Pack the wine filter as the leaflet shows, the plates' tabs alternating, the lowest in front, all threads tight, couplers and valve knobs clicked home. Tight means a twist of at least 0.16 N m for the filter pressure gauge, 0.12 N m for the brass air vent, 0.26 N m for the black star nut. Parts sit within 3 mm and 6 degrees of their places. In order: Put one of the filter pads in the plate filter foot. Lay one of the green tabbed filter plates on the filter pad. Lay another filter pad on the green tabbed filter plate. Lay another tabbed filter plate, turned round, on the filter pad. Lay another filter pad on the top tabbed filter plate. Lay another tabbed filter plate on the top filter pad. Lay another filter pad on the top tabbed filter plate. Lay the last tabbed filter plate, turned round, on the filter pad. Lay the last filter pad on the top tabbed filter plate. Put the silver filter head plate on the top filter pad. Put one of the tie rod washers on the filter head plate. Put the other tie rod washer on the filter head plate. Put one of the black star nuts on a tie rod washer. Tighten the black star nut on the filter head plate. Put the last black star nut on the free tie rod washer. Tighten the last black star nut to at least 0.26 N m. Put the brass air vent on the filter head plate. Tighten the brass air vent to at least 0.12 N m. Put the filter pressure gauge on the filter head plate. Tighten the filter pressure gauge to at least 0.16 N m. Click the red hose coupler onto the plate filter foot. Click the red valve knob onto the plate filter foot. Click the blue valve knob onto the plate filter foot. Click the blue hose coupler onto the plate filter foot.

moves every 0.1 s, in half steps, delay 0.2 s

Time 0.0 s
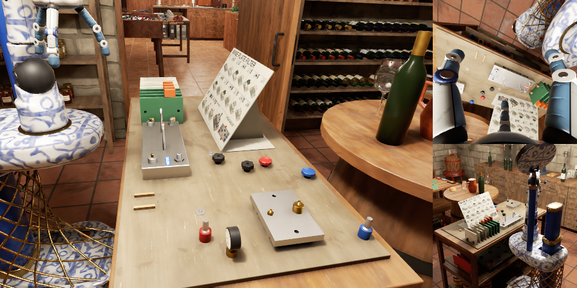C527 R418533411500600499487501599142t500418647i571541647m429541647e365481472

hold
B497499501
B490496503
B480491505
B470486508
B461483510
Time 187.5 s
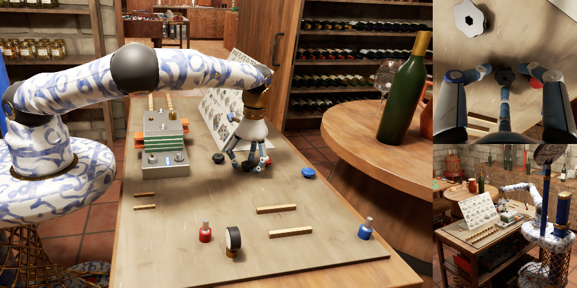C527 R526612434500600499599501515053t500465647i530517646m470517646e462535387

Rt500503500i498499500m502499500
Rt500505500i496498500m504498500
Rt500505500
Rt500505500i496498500m504498500
Rt500505500i496498500m504498500
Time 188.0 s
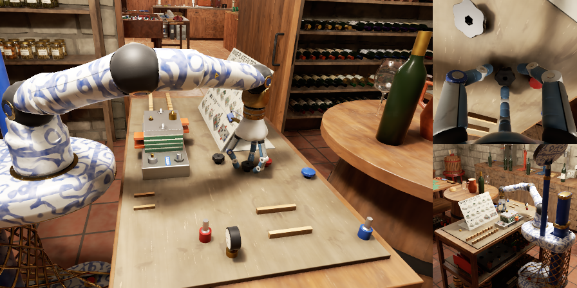C527 R526612434500600499599500515048t500469647i528516646m472516646e462535387

Rt500505500m504498500
Rt500505500i496498500m504498500
Rt500505500i496498500m504497500
Rt500501500m504497500
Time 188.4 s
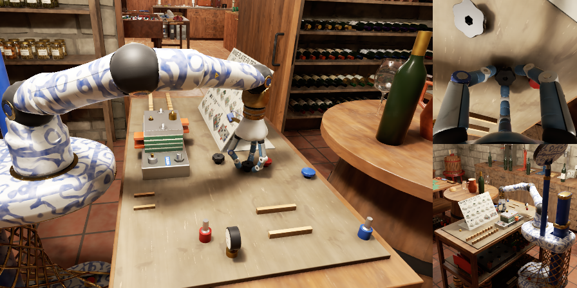C527 R526612434500600499599500515038t500474647i524514646m477514646e462535387

Rt500503499i497498499m503498499
Rt500508496i491495496m510495495
Rt500513494i485491493m515491492
R500496500t500513494i484491492m516491492
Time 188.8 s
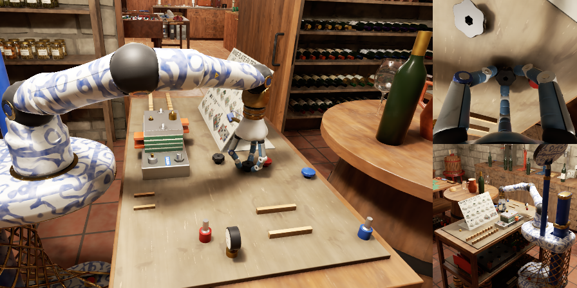C527 R526612434500600499599500515035t500476647i523513647m478513647e462535387

R499484498t500512495
R496470495
R489458481
R477450462i485491493
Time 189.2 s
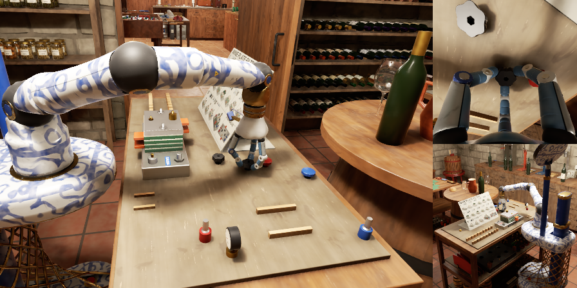C527 R526610434500600499599500515032t500478646i522513646m479512646e462535387

R466436441e454462452
R458422429
R459420428
R462426436501500502500
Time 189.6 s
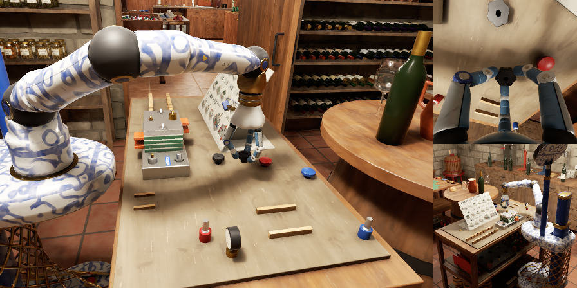C527 R521598425500600500599500515032t500477646i522513646m479512646e455528381

R472446451
R479462465
R490480483
Re499504496
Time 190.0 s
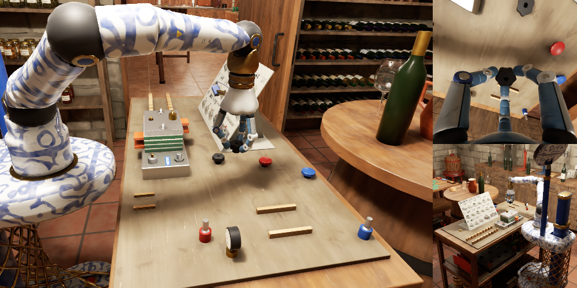C527 R514585413500600500599500515032t500477646i522513646m479512646e444519373

hold
hold
Rm516493493
B500504500
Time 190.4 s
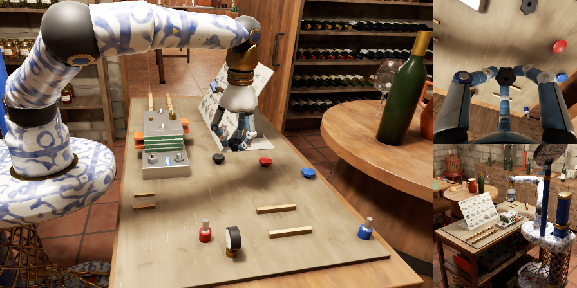C527 R513583411500600500599500515032t500478646i522513646m479512646e442519371

B500511500
B500520500
B500528500
B500535500
B500542500
